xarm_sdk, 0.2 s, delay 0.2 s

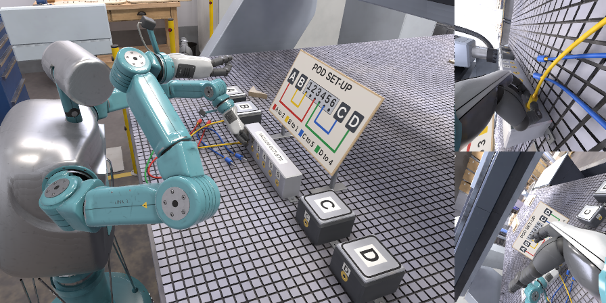R 465 -83 432, 50 87 5, 82 -45 -34, 96, tips 15 -12 123, 21 106 124, 4 106 125. L 651 86 31, 52 -1 -85, 3 100 1, 4, tips 21 -33 107, 18 -59 108, 7 -45 63. Base. Camera 259 -858 677, 27 79 -56, 95 -31 1
right.set_servo_cartesian([465.0, -83.4, 431.6, -81.9, -70.0, -37.5])
right.set_gripper_position(850)
right.move_thumb(15.0, -12.0, 123.1)
right.move_index(21.2, 105.6, 124.3)
right.move_middle(4.0, 106.3, 125.3)
left.set_servo_cartesian([651.1, 85.6, 31.2, 179.6, 31.4, 178.1])
left.set_gripper_position(37)
left.move_thumb(21.3, -32.7, 106.8)
left.move_index(18.4, -58.5, 107.7)
left.move_middle(6.5, -45.4, 62.9)
base.move(0.0, 0.0, 0.0)

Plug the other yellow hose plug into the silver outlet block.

right.set_servo_cartesian([467.8, -83.4, 430.6, -82.1, -69.9, -37.3])
left.set_servo_cartesian([647.1, 88.3, 29.1, 179.6, 31.7, 178.5])
left.set_gripper_position(0)
left.move_thumb(20.1, -53.6, 93.3)
left.move_index(23.2, -38.0, 94.0)
left.move_middle(6.5, -45.5, 63.0)
base.move(0.4, -0.1, 0.0)
